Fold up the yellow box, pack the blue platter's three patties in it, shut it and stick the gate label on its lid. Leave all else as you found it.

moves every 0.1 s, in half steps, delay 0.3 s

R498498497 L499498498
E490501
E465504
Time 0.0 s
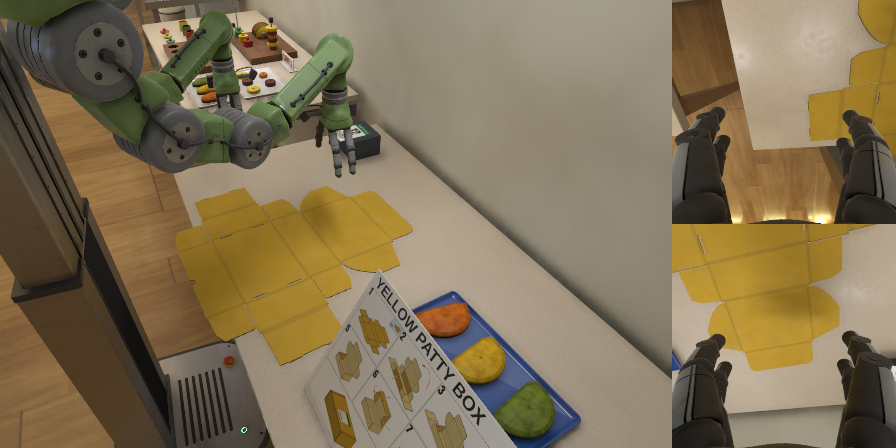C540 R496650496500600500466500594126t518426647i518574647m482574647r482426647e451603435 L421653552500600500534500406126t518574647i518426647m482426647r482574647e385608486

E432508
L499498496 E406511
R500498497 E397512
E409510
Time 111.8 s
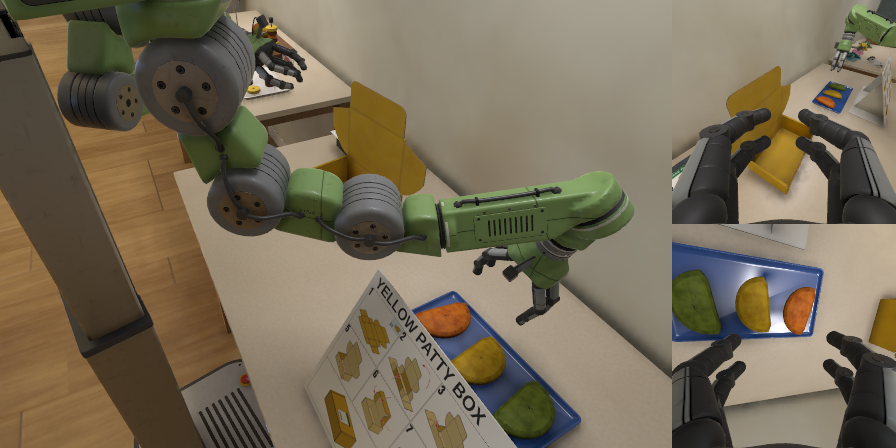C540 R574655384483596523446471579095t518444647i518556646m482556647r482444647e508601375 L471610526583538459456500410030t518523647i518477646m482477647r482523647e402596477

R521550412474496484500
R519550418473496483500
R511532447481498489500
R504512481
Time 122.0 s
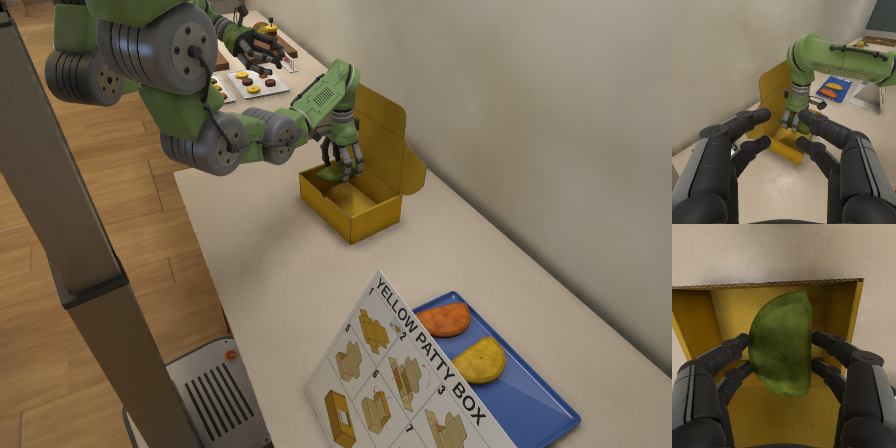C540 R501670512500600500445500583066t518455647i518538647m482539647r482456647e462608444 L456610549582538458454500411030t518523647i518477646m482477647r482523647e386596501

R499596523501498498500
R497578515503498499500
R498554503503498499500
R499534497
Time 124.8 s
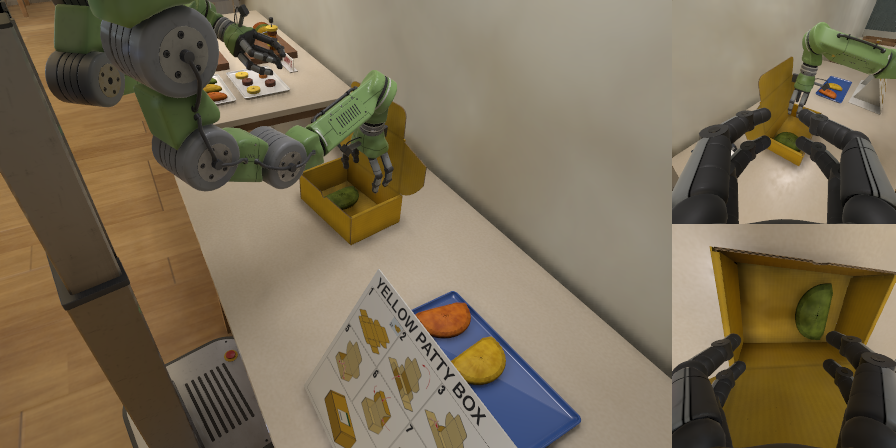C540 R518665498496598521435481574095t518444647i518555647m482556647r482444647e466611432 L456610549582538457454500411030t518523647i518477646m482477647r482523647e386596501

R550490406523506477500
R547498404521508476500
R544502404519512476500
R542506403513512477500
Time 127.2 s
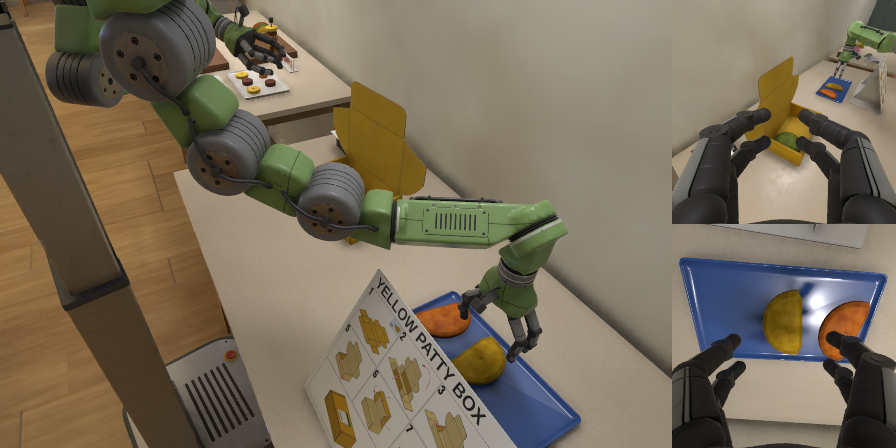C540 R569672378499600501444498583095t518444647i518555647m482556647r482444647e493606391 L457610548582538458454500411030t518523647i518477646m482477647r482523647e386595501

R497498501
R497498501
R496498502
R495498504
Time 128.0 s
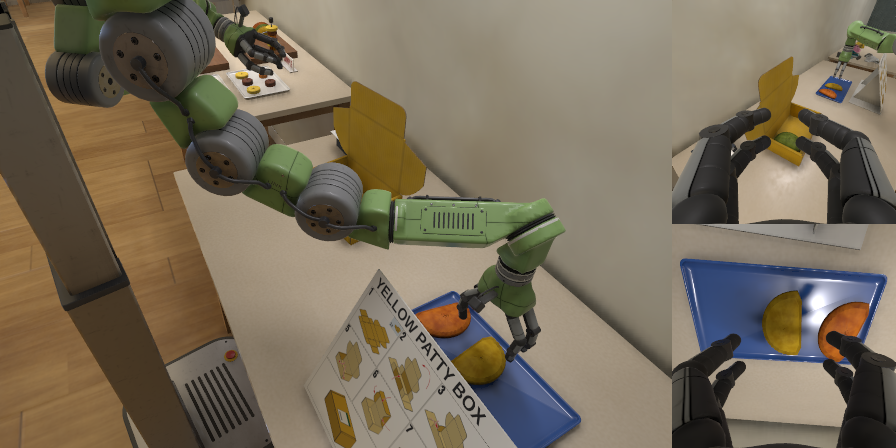C540 R569672379500600500444499583095t518444647i518555647m482556647r482444647e493607392 L456610549582538458454500411030t518523647i518477646m482477647r482523647e386595501

R499574494500498500500
R498592496
R499586497499498497500
R497572498
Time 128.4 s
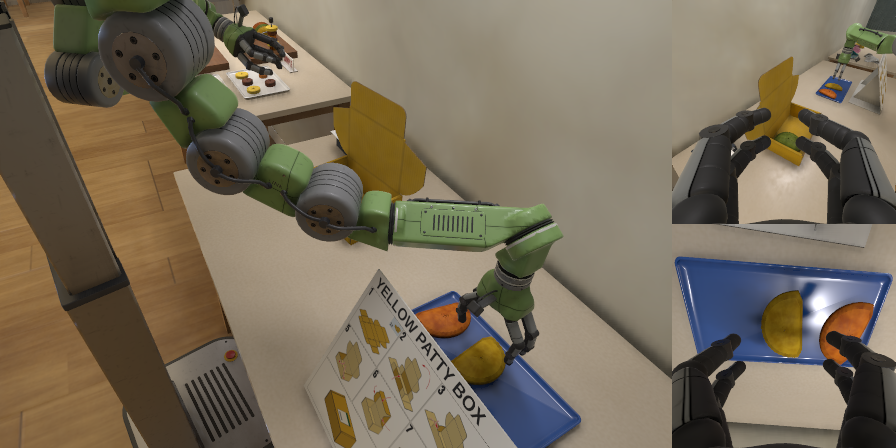C540 R569677379499600501444499583095t518444647i518555647m482556647r482444647e493607391 L456610549582538458454500411030t518523647i518477646m482477647r482523647e386595501

R497552498t500506500i500498500m500498500r500502500
R497532501i500496500m500496500r500504500
R497516501i500496500r500504500
R497508501i500496500m500496500r500505500
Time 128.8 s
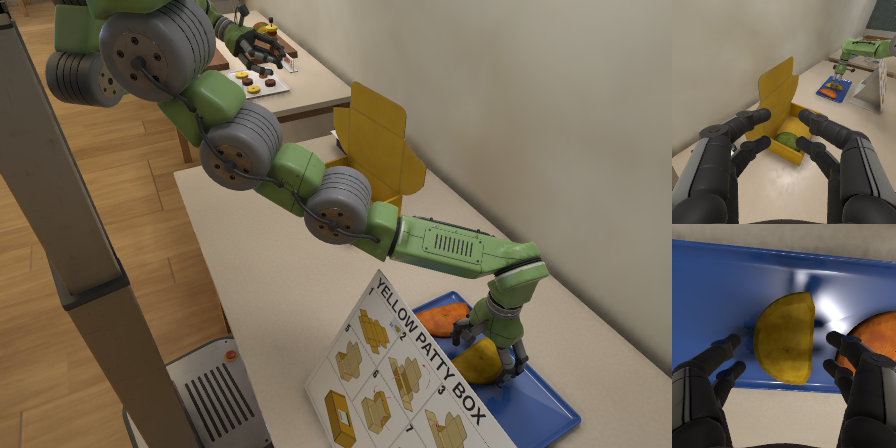C540 R569693378499600501443499582095t518444647i518555647m482556647r482444647e496608391 L456610549582538458454500411030t518523647i518477646m482477647r482523647e386595501

R500504500i500496500m500496500r500504500
Rt500498500i500498500m500499500r500502500
Rt500499500i500497500m500498500r500503500
Rt500504500i500491500m500491500r500509500
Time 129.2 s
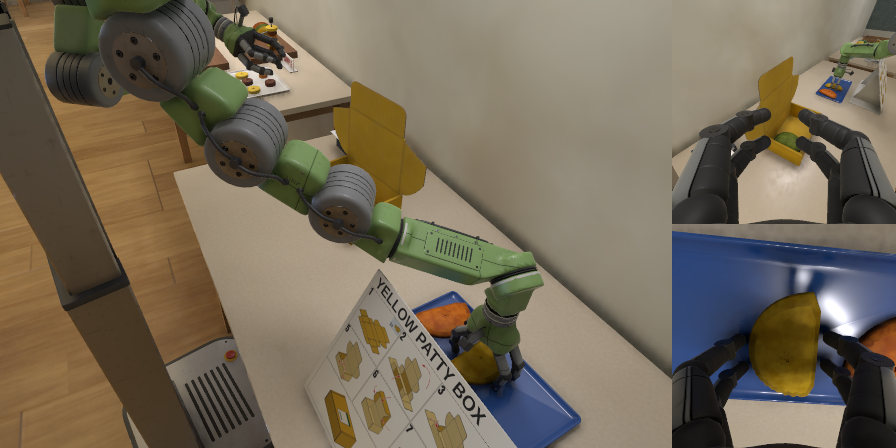C540 R569698378500600500443500582086t518450647i518552647m482552647r482449647e498607390 L456610549582538458454500411030t518523647i518477646m482477647r482523647e386595501

Rt500508500i500487500m500488500r500512500
Rt500509500i500486500m500486500r500513500
Rt500508499i500487499m500488499r500512499
Rm500488499r500512499
R496500499t500506500
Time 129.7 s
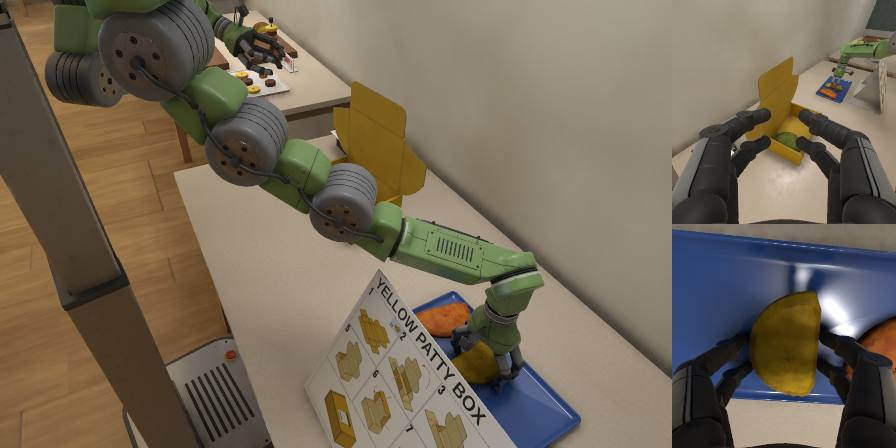C540 R569698378500600501443500582077t518453647i518546646m482546647r482455647e498606390 L456610549582538458454500411030t518523647i518477646m482477647r482523647e386595501

R496496499
R496488499m500491499
R497474501
R497456501r500511499
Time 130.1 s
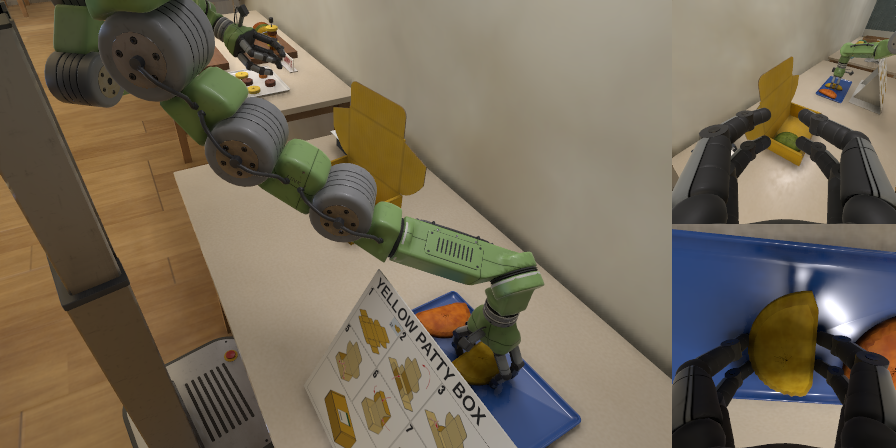C540 R569698378500600501443500582070t518456646i518542646m482542646r482457646e498606390 L456610549582538458454500411030t518523647i518477646m482477647r482523647e386595501

R497440501i500492500
R494428515501502503500m500492500
R487422544498506506500
R476430571499508509500e485504533
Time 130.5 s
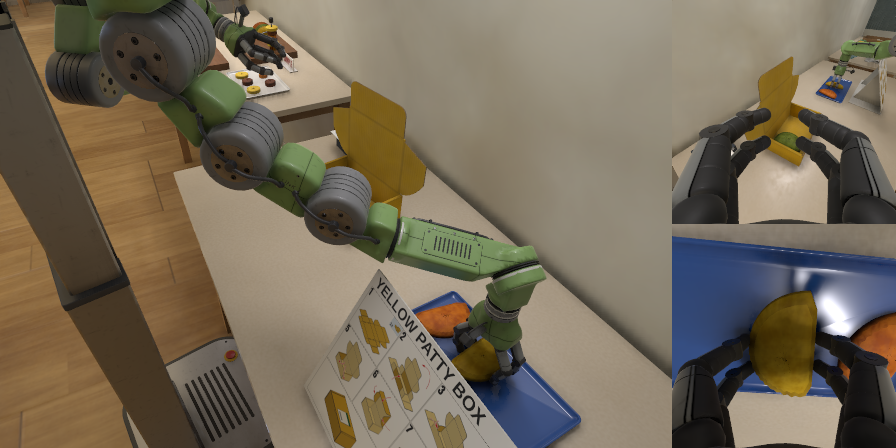C540 R569693378500600500443500582068t518457647i518541646m482541646r482458647e495608391 L456610549582538458454500411030t518523647i518477646m482477647r482523647e386595501

R466442588500506510500e478510539
R457456594502504508500e472508537 Le502502501
R453466596503504507500
R450472597505504506500
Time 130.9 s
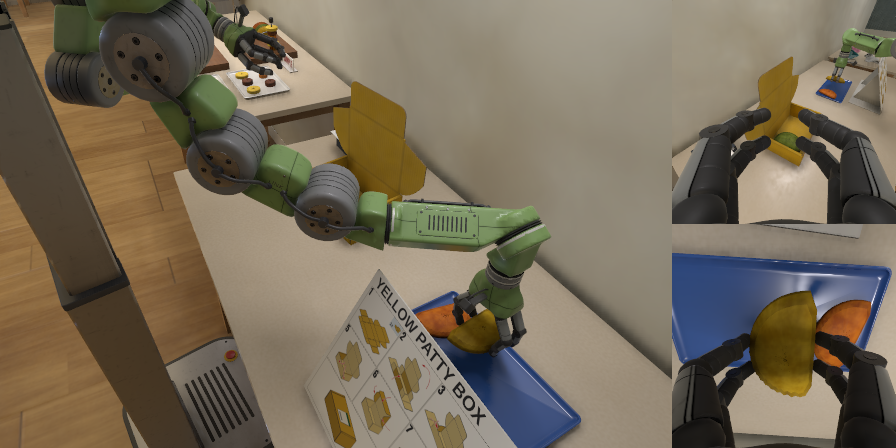C540 R566679386497600500446499584068t518457647i518541647m482541647r482458647e491609395 L456610548582538458454500411030t518523647i518477646m482477647r482523647e386595501

R448478597505502506500
R448480597507500505500
R447482599507500505500
R447484599
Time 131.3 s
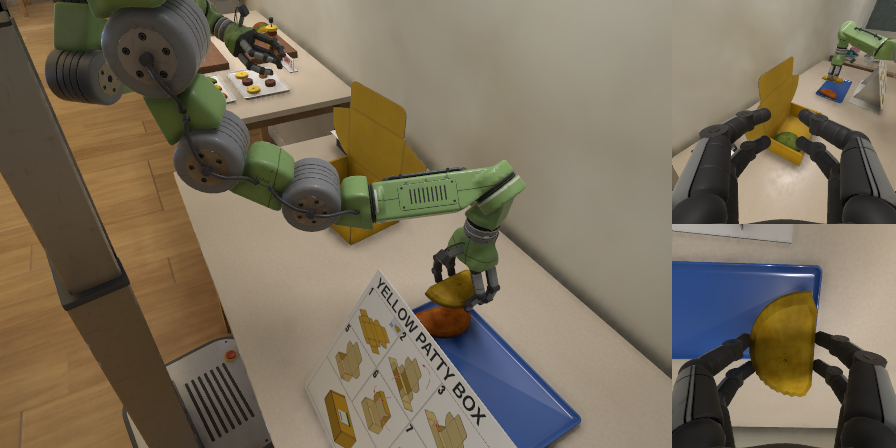C540 R557671406493600501449496586068t518457647i518541647m482541647r482458647e484611403 L456610549582538458454500411030t518523647i518477646m482477647r482523647e386596501

R445486598505500506500
R445486598507500505500
R446488596507500505500
R446490596
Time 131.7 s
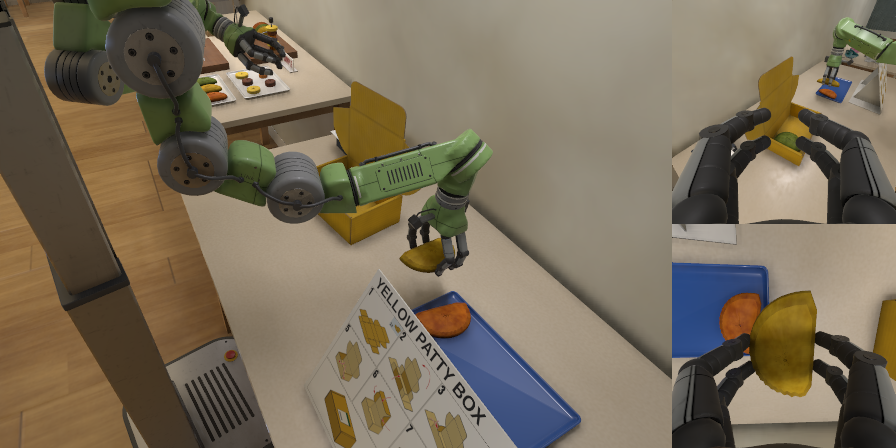C540 R546667427491600504449492586068t518457647i518541647m482541647r482458647e476612409 L456610549582538458454500411030t518523647i518477646m482477647r482523647e386596501

R448490597505500503500
R448492597
R448494597504498501500
R448496597
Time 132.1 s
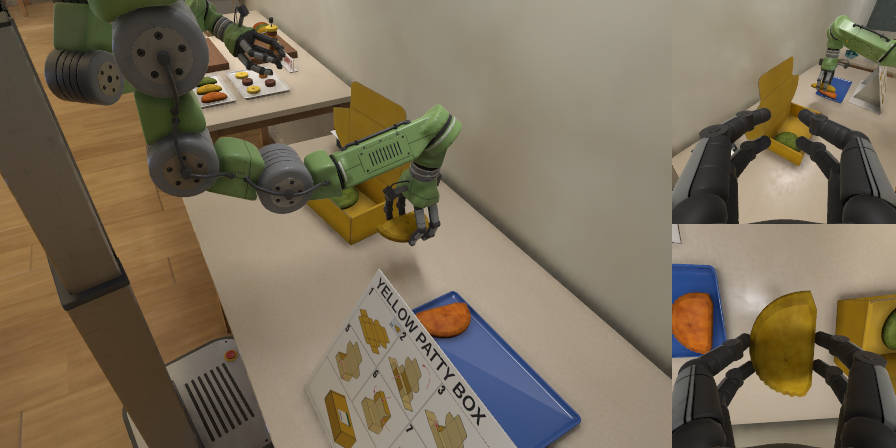C540 R537665445489599507449489585068t518457647i518541647m482541647r482458647e471611414 L456610549582538458454500411030t518523647i518477646m482477647r482523647e386596501

R448498597503498499500
R449502599501498496500
R450508597497496493500e493502546
R456516596494494491500e494504552 Le501504503
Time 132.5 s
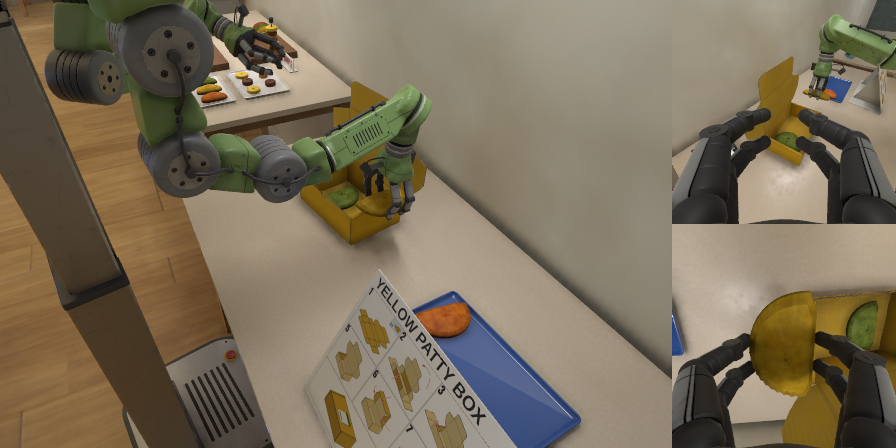C540 R524663468489599508449487585068t518457647i518541647m482541647r482458647e467610421 L456610549582538458454500411030t518523647i518477646m482477647r482523647e386596501

R460532594489494485500
R469528573490494486500
R483514535496496492500
hold
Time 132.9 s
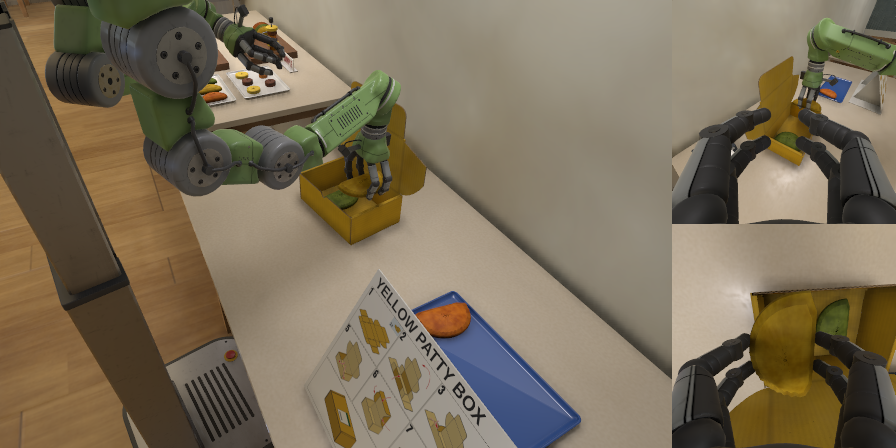C540 R514666490493600505446492584068t518457647i518541647m482541647r482458647e465610430 L456610549582538458454500411030t518523647i518477646m482477647r482523647e386596501

hold
hold
hold
hold
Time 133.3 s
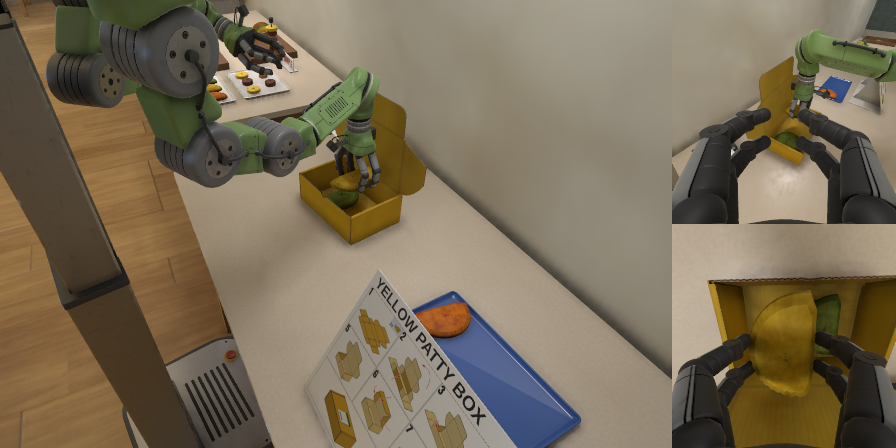C540 R510670500500600500443500582068t518457647i518541647m482541647r482458647e464609437 L456610549582537457454500411030t518523647i518477646m482477647r482523647e386596501

R502500497
hold
hold
hold
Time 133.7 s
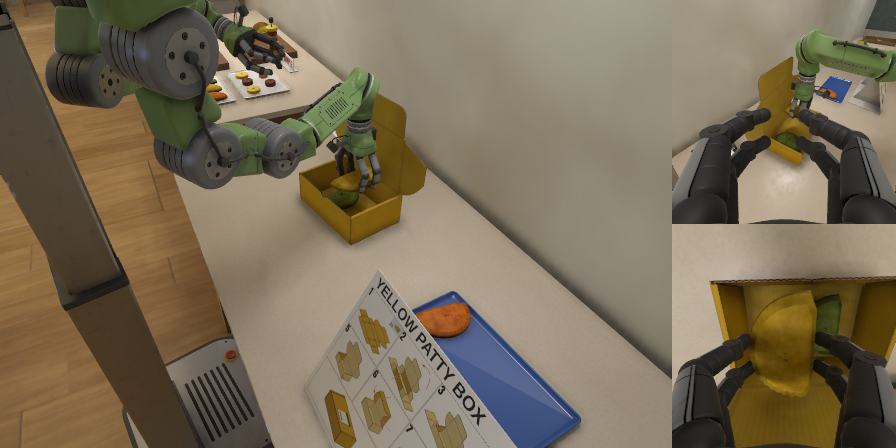C540 R510670499500600500443500582068t518457647i518541647m482541647r482458647e464609437 L456610549582538458454500411030t518523647i518477646m482477647r482523647e386596501

R503540495
R509582494
R511602495
R511596498
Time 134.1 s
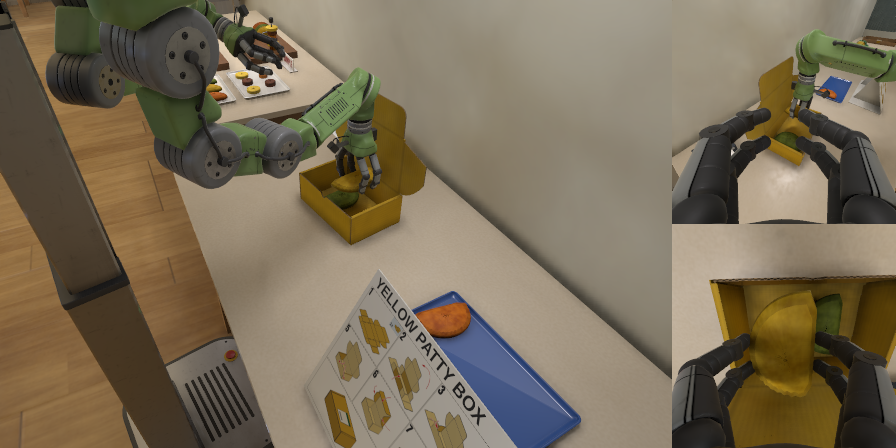C540 R511670499500600500443500582068t518457647i518541647m482541647r482458647e464609437 L456610549582538458454500411030t518523647i518477646m482477647r482523647e386596501

R507578497
R501556498i500492499
R497536498
R498520496t500503500i500494500m500494500r500508500
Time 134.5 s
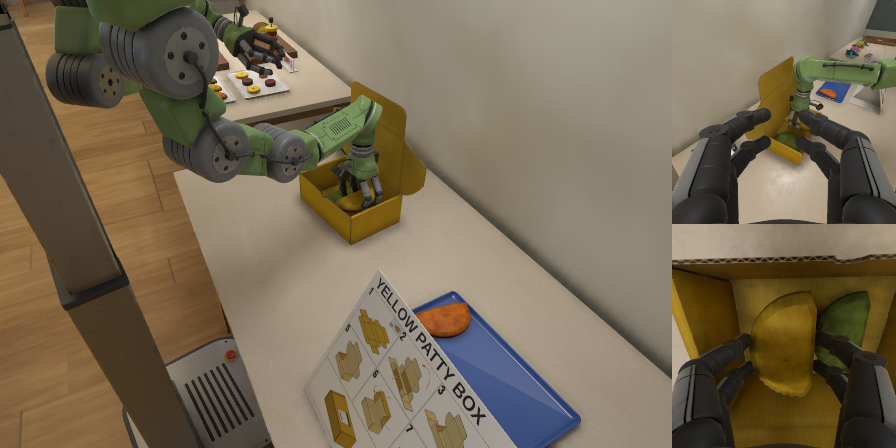C540 R513689499499600500443500582068t518457647i518541647m482541647r482458647e467613438 L456610549582538458454500411030t518523647i518477646m482477647r482523647e386596501

R498508496t500501500i500498500m500498500r500503500
Rt500499500i500501500m500501500r500499500
Rt500499500i500501500m500501500r500499500
Rt500498500i500502500m500502500r500498500
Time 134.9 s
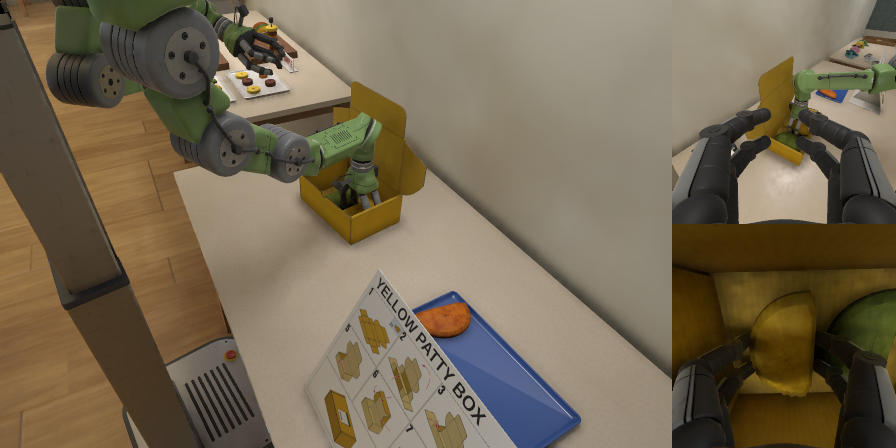C540 R513698498499600500443500582068t518457647i518541647m482541647r482458647e468614440 L456610549582538458454500411030t518523647i518477646m482477647r482523647e386596501

Rt500498500i500503500m500503500r500498500
Rt500496500i500505500m500505500r500496500
R499500497i500505500m500504500
Rt500498500i500503500m500502500
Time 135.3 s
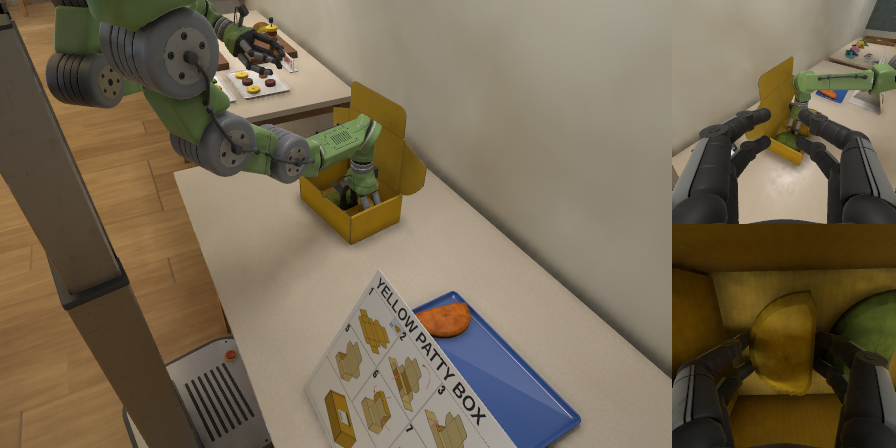C540 R513698498499600500443499582071t518455647i518543647m482543647r482456647e468614439 L456610549582538458454500411030t518523647i518477646m482477647r482523647e386596501

Rm500501500
R498494499
R498470499
R499440497i500501500m500501500
